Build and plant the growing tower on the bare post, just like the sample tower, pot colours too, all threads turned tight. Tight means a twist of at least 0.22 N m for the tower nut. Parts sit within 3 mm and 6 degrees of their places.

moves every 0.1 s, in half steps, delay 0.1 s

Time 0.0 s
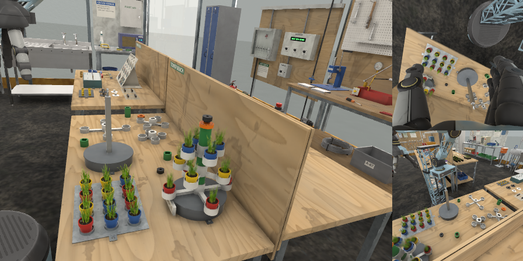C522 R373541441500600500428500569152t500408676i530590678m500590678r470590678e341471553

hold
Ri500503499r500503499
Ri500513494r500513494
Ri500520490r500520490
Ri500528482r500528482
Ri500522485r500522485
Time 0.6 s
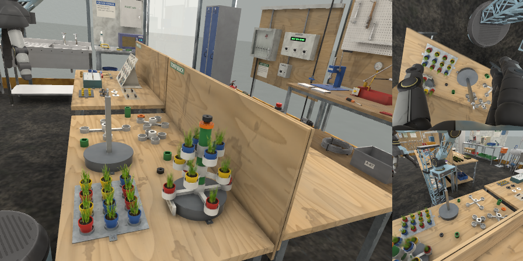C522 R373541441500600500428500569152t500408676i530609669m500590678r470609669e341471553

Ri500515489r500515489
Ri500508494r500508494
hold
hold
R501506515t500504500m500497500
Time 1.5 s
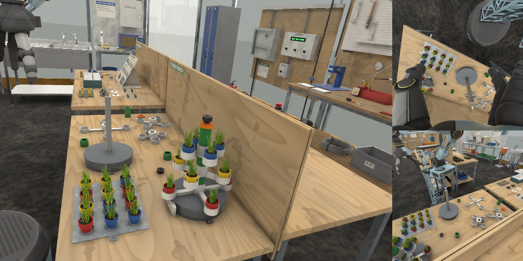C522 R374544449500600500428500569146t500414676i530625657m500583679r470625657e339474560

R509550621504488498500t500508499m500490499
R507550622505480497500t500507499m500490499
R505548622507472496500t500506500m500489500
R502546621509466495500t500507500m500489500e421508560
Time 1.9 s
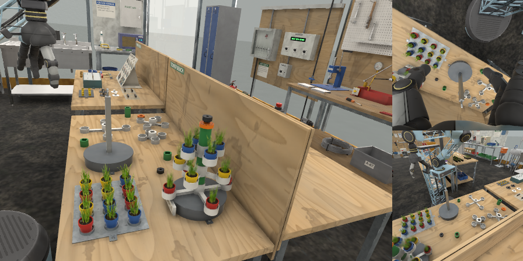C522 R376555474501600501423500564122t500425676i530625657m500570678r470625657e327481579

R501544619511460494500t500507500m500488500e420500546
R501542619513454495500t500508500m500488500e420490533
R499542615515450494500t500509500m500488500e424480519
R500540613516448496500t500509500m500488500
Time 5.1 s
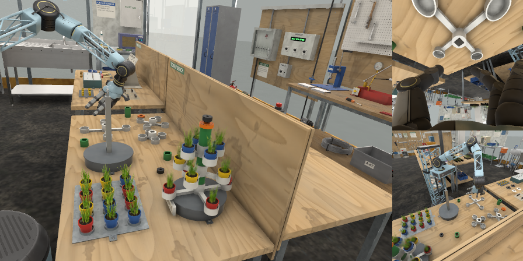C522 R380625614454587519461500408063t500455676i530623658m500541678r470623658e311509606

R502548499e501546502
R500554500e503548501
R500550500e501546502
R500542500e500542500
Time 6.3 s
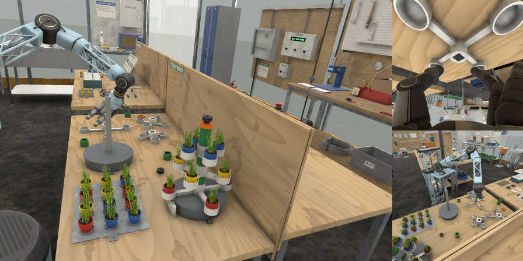C522 R380640614454587519461500408063t500455676i530623658m500541678r470623658e311524606

R501546497t500505500m500496500
R501548497t500506500m500494500
R501540497t500509500m500491500e506526508
R500528500t500510500m500490500e499518507
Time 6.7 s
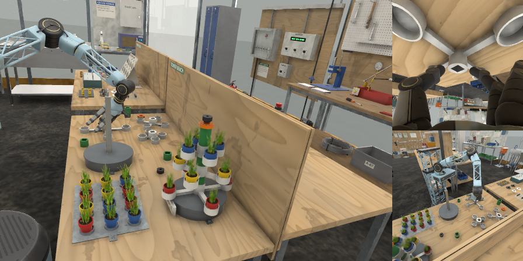C522 R380650614453586519461500408053t500460676i530623658m500536678r470623658e314530607

R499514503t500502500i500501499m500497500r500501499e498512505
Rt500505499i500499501m500492498r500499501
Rt500508498i500495504m500486496r500495504
Rt500510497i500491507m500483495r500491507
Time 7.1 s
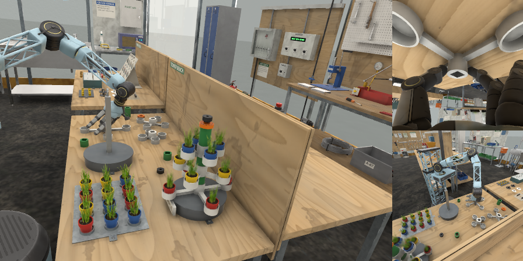C522 R380652614454586519461500408045t500464676i530622659m500532678r470622659e314531608

Rt500512497i500491507m500483495r500491507
Ri500492506r500492506
R499496498i500492505r500492505
R499480498i500492505r500492505
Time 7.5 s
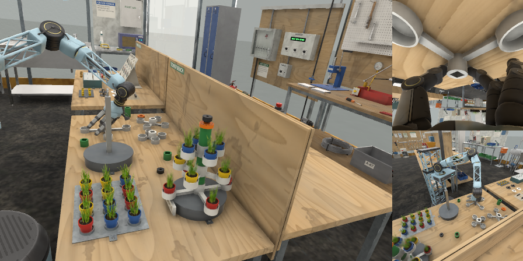C522 R380652614454586519461500408043t500465675i530612667m500531677r470612667e314531608

R503458496i500492505r500492505
R510434484i500492505r500492505
R517416468500502500500e494452480
R526402450500508500500e500444473
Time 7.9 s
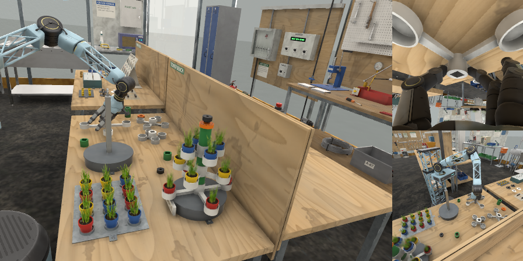C522 R381642612454587519461500408043t500465675i530603673m500531677r470603673e313526606

R529394440500516500500e504436464
R533392429500526500500e507432458
R534394426500534500500e506436456
R534398426500542500500e505438457
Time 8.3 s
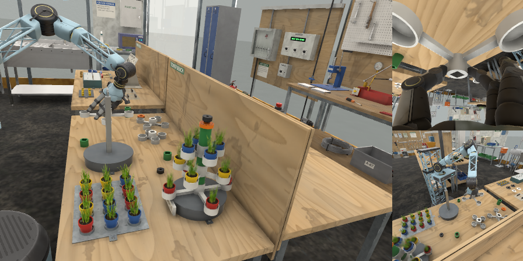C522 R388620598458587526447500415043t500465675i530600674m500531677r470600674e313513599

R534402426501546502500e502440456
R534404426501550502500e499442455
R534406426498552501500e494446458
R531406425498554501500e489450461
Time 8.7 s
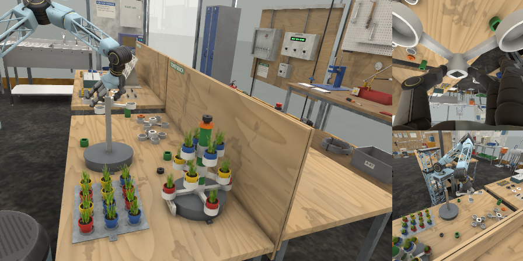C522 R395599583470587540421501439043t500465675i530600674m500531677r470600674e313499589

R531408425500556500500e486454464
R530412423500558500500e482458466
R529414422500558500500e482462469
R530416419500556500500e483468473
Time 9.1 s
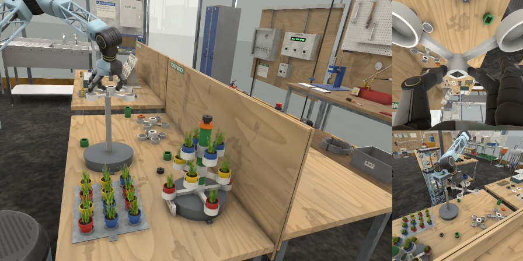C522 R403577565491587549402500482042t500465675i530600674m500531677r470600674e309487580

R529418417500556500500e486474478
R528420411500554500500e490478480
R525426406500550500500e497482481
R520442399500544500500e506486481
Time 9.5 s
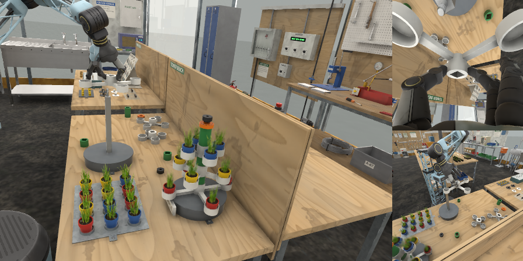C522 R408562549509586549402500517042t500465675i530600674m500531677r470600674e306483577

R513458399500536500500e514488479
R505484410500522500500
R499506428
R500522457498502501500
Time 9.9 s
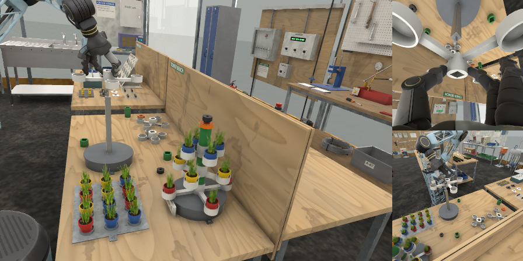C522 R411556527520586547408500539042t500465675i530600674m500531677r470600674e311480570

R500524482
R499516498
R499506498
R499500498
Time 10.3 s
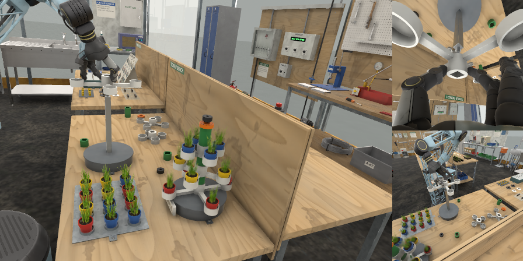C522 R411560525519587546408500539042t500465675i530600674m500531677r470600674e313480569

hold
hold
hold
R500506500
R498512501502502499500
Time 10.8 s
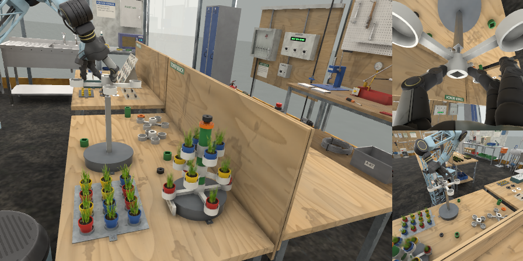C522 R411560525519587546408500539042t500465675i530600674m500531677r470600674e313480569

R498522501e506510508
R500532500
R501542502
R500544500
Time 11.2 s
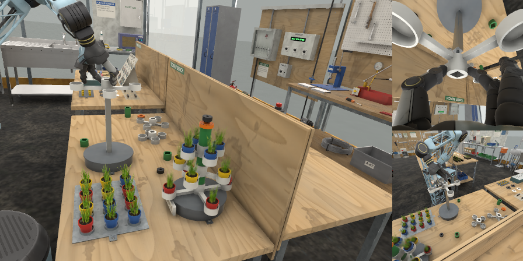C522 R411566525520586546408500540042t500465675i530600674m500531677r470600674e315482571

R497540499
R500538500
R500542500e517516507
R499550498504500498500e523518506
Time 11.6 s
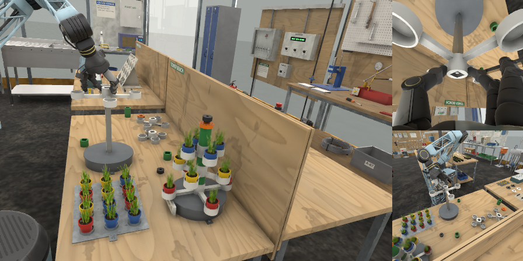C522 R411575525520586547408500540042t500465675i530600674m500531677r470600674e318485571

R499562498509500495500e532512492
R498568496514500493500e541508479
R498576496519500493500e553512472
R498584496519500493500e562520472
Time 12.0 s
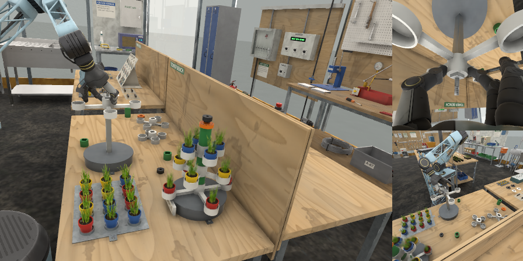C522 R411588525523581553408500540042t500465675i530600674m500531677r470600674e327487568

R501588497512500494500e561532484
R499588498e556544495
R500588500502500499500e554550504
R500590500e552554504
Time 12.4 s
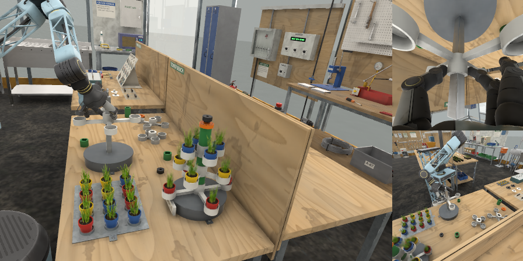C522 R411604525526576559408500539042t500466675i530600674m500531677r470600674e337493566

R500588500e548554506
R500584500e546554505
R499578498e542552503
R499572498e538550503
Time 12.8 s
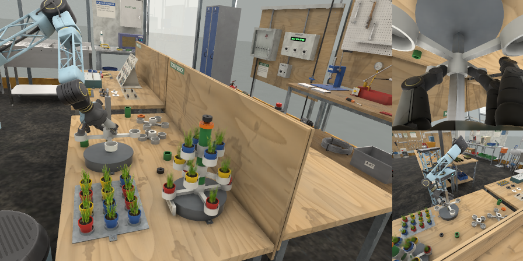C522 R411623525526576560408500539042t500466675i530600674m500531677r470600674e348505567

R500562500e531544504
R500552500e526536502
R500530500
R500510500
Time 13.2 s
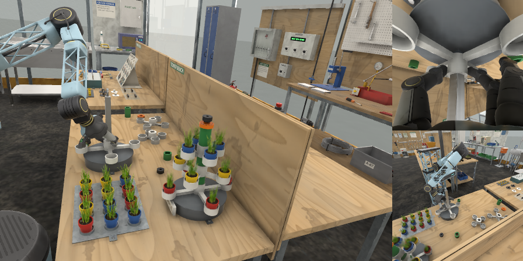C522 R410638524526576560408500539042t500466675i530600674m500531677r470600674e356515567

hold
hold
R500502500
R500506500t500508498m500487497
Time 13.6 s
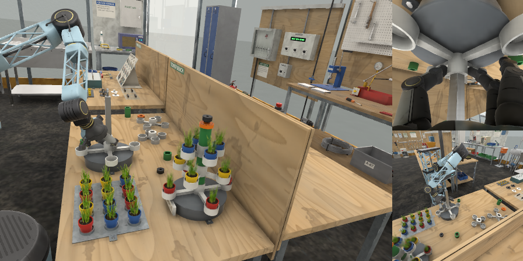C522 R411639525526576560408500539042t500466675i530600674m500531677r470600674e355515567

R500508500t500503499m500496499
Rt500499500m500501500
hold
Rt500499500
Rt500499500m500501500
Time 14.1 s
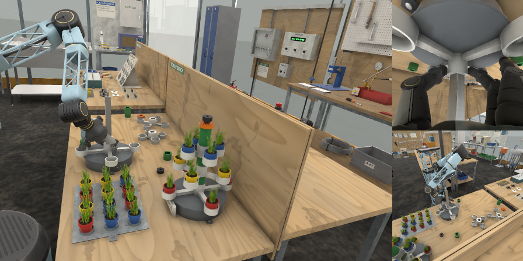C522 R410640525526576560408500539046t500464675i530600674m500533678r470600674e356516567

Rt500497500m500503500
Rt500492500i500508495m500508500r500508495
Rt500491500i500514491m500508500r500514491
Rt500494500i500519487r500519487
hold
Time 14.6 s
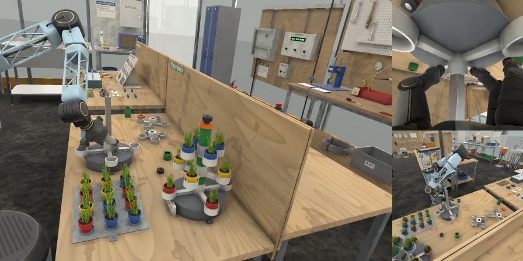C522 R410640525526576560408500539061t500456675i530612667m500541678r470612667e356516567

R498496496i500511491r500511491
R493482486i500507494r500507494
R482470473t500500501e496482488
R463466463e495478487
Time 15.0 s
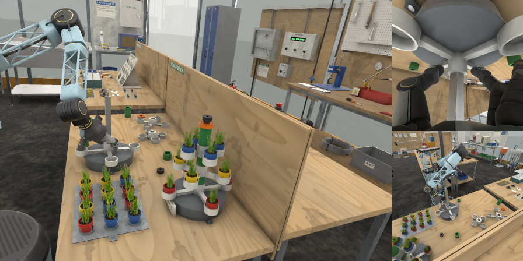C522 R409637523526576560408500539062t500456675i530623659m500542678r470623658e356515566

R443470464498496501500e493476486
R430476473496488502500e489476492
R424486492495480503500t500503500m500498501e484484504
R426496523493470504500t500502499m500498500e473490526
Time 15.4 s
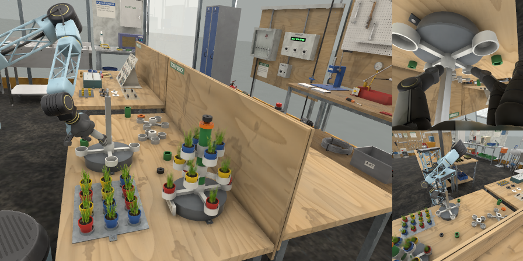C522 R395631516521578559405501533062t500456676i530624657m500542678r470624657e353509564

R431504550490462503500t500501500m500500501e459498546
R437514578488454504500t500501500m500499500e442502566
R442520596488448502500t500505499i500498501m500493499r500498501e428504578
R446522605487448500500t500501500i500501499m500498500r500501499e416506582
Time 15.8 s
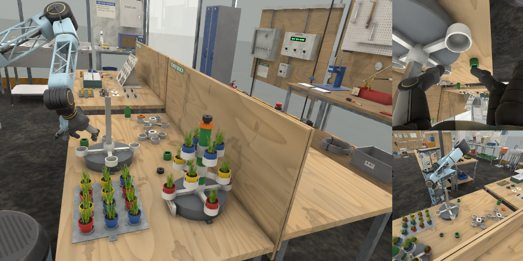C522 R382633528504582558400501506060t500458676i530624657m500541678r470624657e346509573

R452524606487454500500i500501499r500501499e410508578
R457526604491464500500e414510569
R462528592494474501500e426510557
R469530570497486499500e449512540
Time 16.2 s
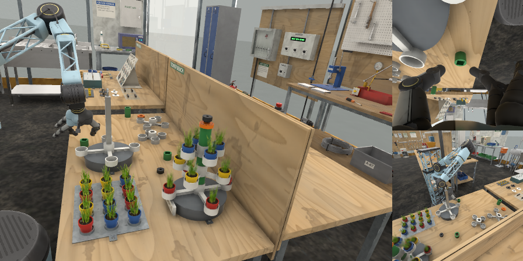C522 R372639550488586549403500476056t500459676i530625657m500539678r470625657e327510589

R479530547e471514526
R490528523
R498524505
R500514500
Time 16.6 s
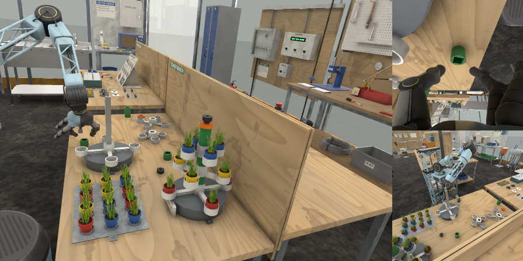C522 R368645558486587548404500472056t500459676i530625657m500539678r470625657e321514596

hold
R500500500
hold
hold
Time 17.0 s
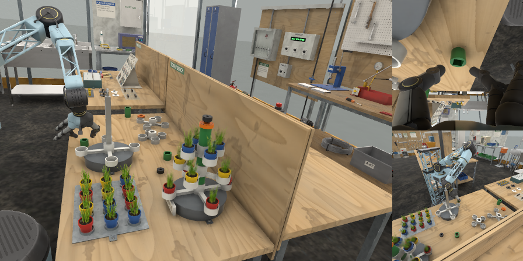C522 R368646558486587548404500472056t500459676i530625657m500539678r470625657e321514596

hold
R502510499
R501522497t500502500m500498500
R499528498t500505500m500495500
R500530500t500503500i500499501m500495499r500499501e514528509
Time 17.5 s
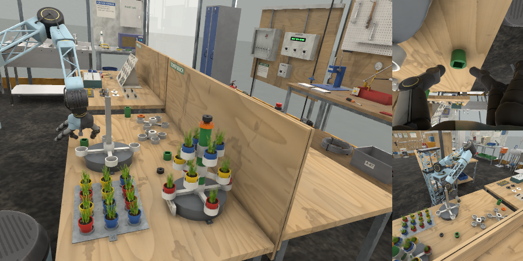C522 R369649558486587548404500472055t500460676i530625657m500538678r470625657e323517596

R500524500t500501500i500501500m500499500r500501500
R500518500t500503500m500497500
R499508498t500506500m500496500
R499504498t500510500i500499501m500495500r500499501
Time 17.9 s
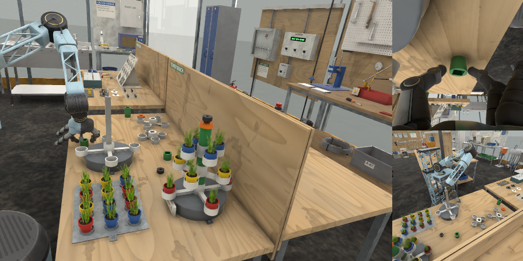C522 R369654558486586548404500472048t500463676i530625657m500534678r470625657e325521597

Rt500505500m500495500
R500500500t500505500m500495500
Rt500501499m500497499
Rt500505499i500498502m500492498r500498502
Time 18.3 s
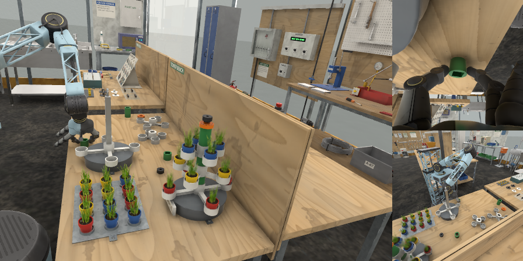C522 R369654558486587548404500472038t500469676i530624657m500530678r470624657e325521597

R500496500t500509497i500494505m500487496r500494505
R500476500t500510497i500490508m500486496r500490508
R500448500t500510497m500485496e474462493
R501414502500496500500i500492506r500492506e455440487
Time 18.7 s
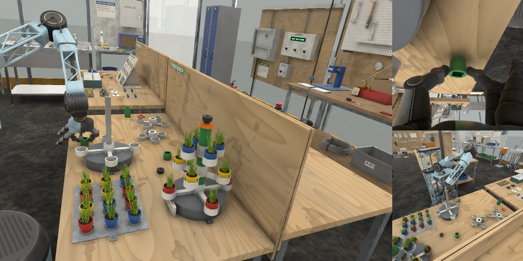C522 R369651558486587548404500472036t500470675i530617663m500529678r470617663e324519597

R503392505500486500500i500492505r500492505e446424479
R507384505500464500500i500492505r500492505e452426473
R512386505500444500500i500492505r500492505e466440473
R516400505499430503500i500492505r500492505e483456475
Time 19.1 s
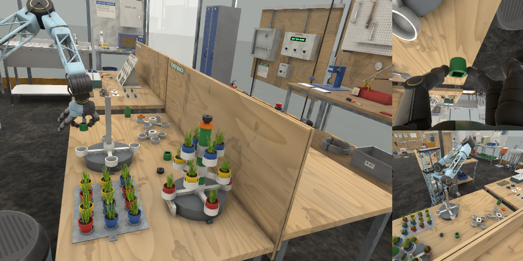C522 R369628559479587545410501456036t500470675i530608669m500529678r470608669e314505593

R517412502499422503500i500492505r500492505e493468479
R521424501501420502500i500493504r500493504e497476481
R522432500501420502500e499482485
R522438500501420502500e496484488
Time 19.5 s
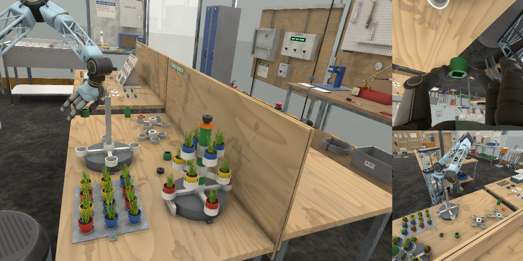C522 R373609559456587523453500412036t500470675i530599675m500529678r470599675e311496588

R522440500500420500500e493484490
R521444498500420500500e486484491
R521446496501422502500e482482491
R521450496501422502500e477480491
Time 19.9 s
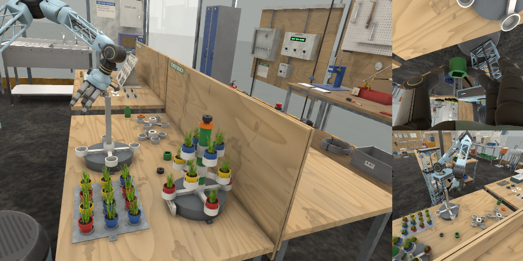C522 R377598558450587498503500400036t500470675i530598675m500529678r470598675e309493586

R521450496500422500500e470476491
R521450493500422500500
R521452489500422500500
R520454487498422501500
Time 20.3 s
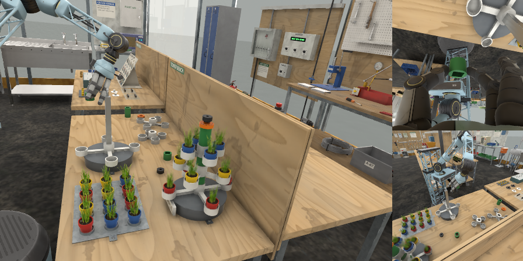C522 R382586555461587469563501422036t500470675i530598675m500529678r470598675e301486582

R522452486499422498500
R527452482499422498500e447456464
R527454474499422498500e449452454
R531456468499422498500e452446442
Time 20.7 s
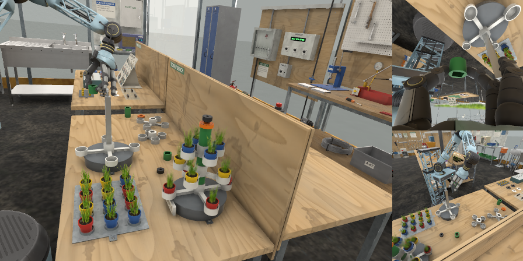C522 R389576551485587453595500469036t500470675i530598675m500529678r470598675e291476574

R532454463500422500500
R539454455500424500500
R544456450499426498500
R550456440499430498500
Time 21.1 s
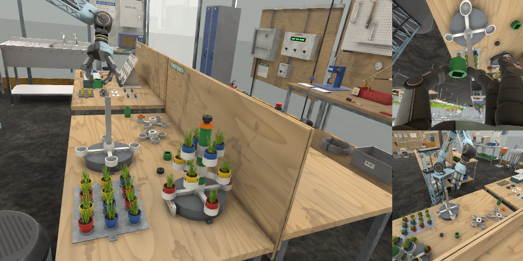C522 R396567543509587451598501519036t500470675i530598675m500529678r470598675e285466561

R553456434499440498500
R554470436499460498500
R546488446499482498500
R531504468
